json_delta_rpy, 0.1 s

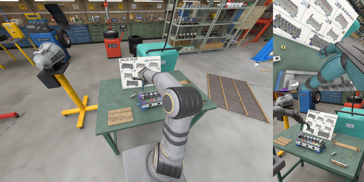R 548 -61 158, 1 6 -100, 83 -56 -3, 77, tips 13 -6 105, 20 84 106, 5 84 105. Base. Camera 19 139 652, 70 -18 -70, -24 -97 0

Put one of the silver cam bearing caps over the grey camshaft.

{"arm": {"position": {"x": 8.2, "y": 13.8, "z": -14.6}, "rotation": {"roll": -0.5, "pitch": 0.2, "yaw": -5.2}}}
